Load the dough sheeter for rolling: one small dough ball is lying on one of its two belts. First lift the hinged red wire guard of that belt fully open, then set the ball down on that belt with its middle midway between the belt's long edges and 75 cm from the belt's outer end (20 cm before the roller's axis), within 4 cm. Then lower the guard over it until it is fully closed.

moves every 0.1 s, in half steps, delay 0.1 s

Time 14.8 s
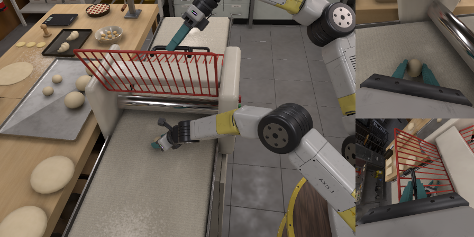C546 R479626448432568473515548586014e604616448 L456732441449572547568500573046e553636366

hold
hold
hold
L502494496
L504482494
R509502510 L507468486
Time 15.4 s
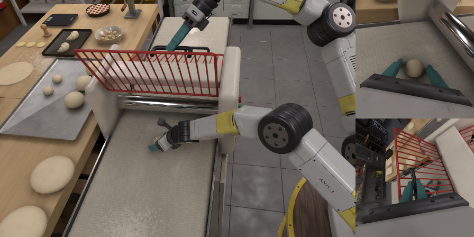C546 R479626448432568473515548586014e604616448 L456731441449572547568500573077e553636366

R508504498504502498500 L508452472
R503510482506502498500 L507444452
R500520456510502497500 L506442428500498498500
R494532432512502497500 L505448410500494498500
R492544418510502495500 L505458402498492496500
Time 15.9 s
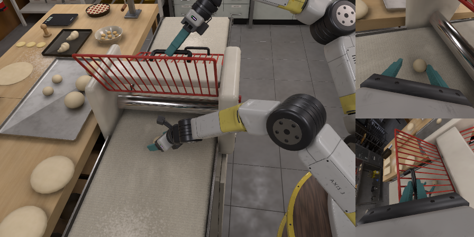C546 R478628442432570478515543589014e606613447 L457718429449572547567500574077e554622358

R491554416510500495500 L502466398498490496503
R492560418510500495500 L502474396498488496500
R492566424512500493500 L500480394498488496510
R492572428512500493500 L500484396496488496500
R492578432510500495500 L500486394496486496507
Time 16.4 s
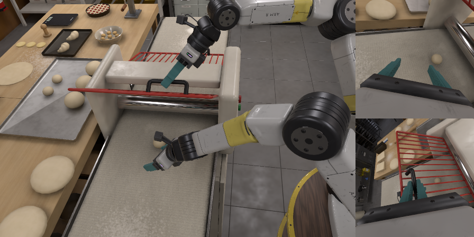C546 R474642421434574487516531594014e606606440 L458710400446574540560500580087e555606341

R493582440510500495500 L500488394498486496500
R493586448512500495500 L498490392498486496508
R494592454512500495500 L498494392498488496500
R496594460510500495500 L501494398498490498505
R496596468510500495500 L499496408498492498500
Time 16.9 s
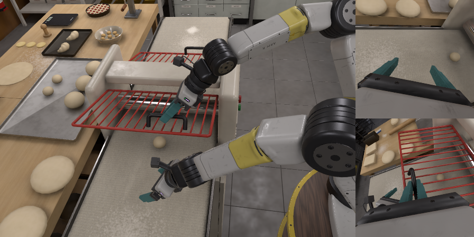C546 R472665406436577497517518597014e601600430 L457707371444577532549500587108e557598327

R497598476510500495500 L500498424498494498500
R497598484512500495500 L501498446498496498500
R500592492510500497500 L502498468
R500582498508500498500 L501500486
R500568502506500498500
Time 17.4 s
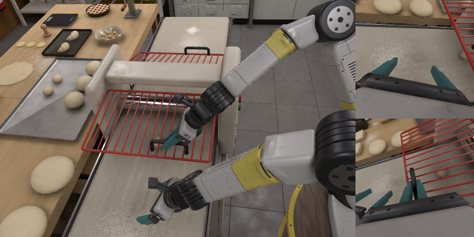C546 R471690400437578507518506598014e589598423 L457706356444578529546500589107e557594316

R500552504504500496500
R500540504502500496500
R500530504502500498500e481520515
R500522504
R500516504500500500500
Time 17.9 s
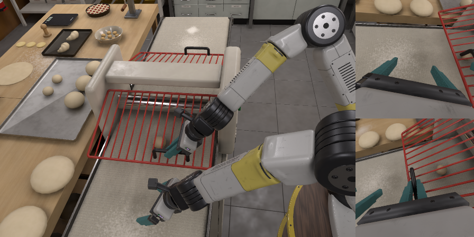C546 R471701401439578511518500598014e582602423 L457707356444578528546500589107e557594316

R500514504
R500512502
R500510502
R500510502500500500500
R500510502
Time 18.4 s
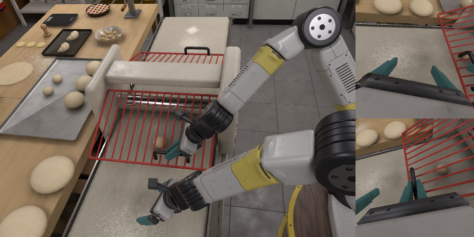C546 R471704401439578511518500598014e581603423 L457707356444578528546500589107e557594316

R500510502
R500510502
R500510502500500500500
R500508502
hold
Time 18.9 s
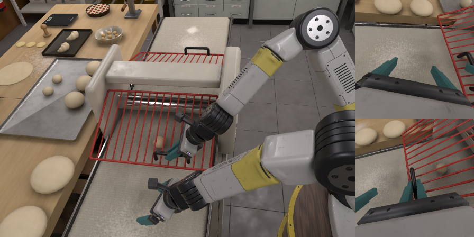C546 R471706402439578512518499598014e580604424 L457707356444578528546500589107e557594316

hold
hold
hold
L502498498
L504498498
hold
hold
hold
R500506502500500498526
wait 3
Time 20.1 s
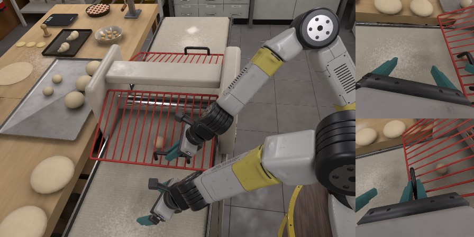C546 R471706402439578512518499598022e580604424 L457707356444578528546500589107e557594316

hold
hold
L502498498
R508490498
R514480497
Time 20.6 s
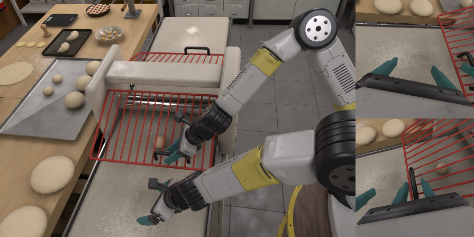C546 R471706402440579512518499598040e579604424 L457707356444578528546500589107e557594315

R522464495
R530450492500500500524
R534434490
R532424492500500500540e555464477
R526426493500500500540e549472481
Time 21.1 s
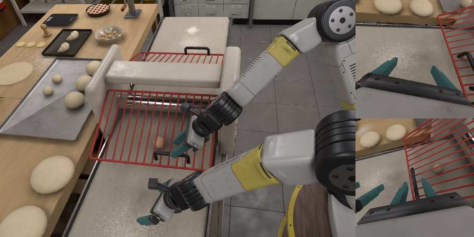C546 R477693401439579512518499598054e589596419 L457707356444578528546500589107e558594316

R520438495500500500540
R512454497500500500526
R508470498
R504486498
hold
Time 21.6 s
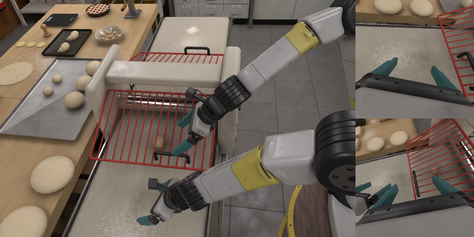C546 R481680400439579512518499598110e599590414 L457707356444578528546500589107e557594316

hold
hold
hold
hold
hold
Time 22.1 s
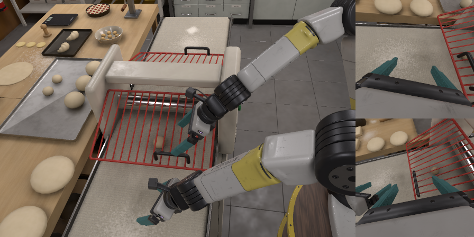C546 R481680400439579512518499598110e600589414 L457707356444578528546500589107e557594316

hold
hold
hold
hold
hold
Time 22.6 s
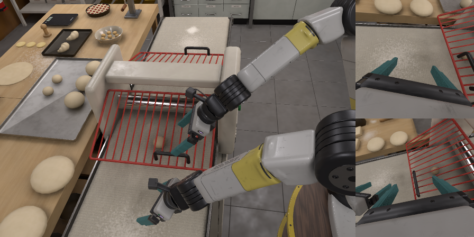C546 R481680400439579512518499598110e600590414 L457707356444578528546500589107e557594316

done
